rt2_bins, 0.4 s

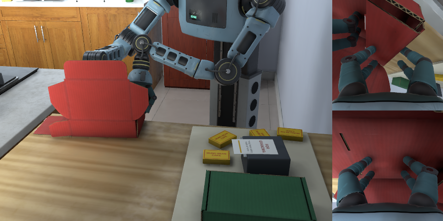R 581 -100 21, 15 12 -98, -63 78 0, 64, tips 18 -40 131, 19 40 131, -19 40 131, -19 -40 131. L 491 7 78, 44 27 -86, -82 52 -25, 47, tips 18 31 131, 19 -32 131, -19 -32 131, -19 32 131. Base. Camera 1214 876 616, -63 -64 -44, -70 72 -3

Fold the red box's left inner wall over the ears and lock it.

0 128 128 128 128 128 128 113 128 128 128 128 128 128 128 128 128 128 128 128 131 123 125 151 149 92 149 128 128 128 128 128 128 128 128 128 128 128 128 128 128 128
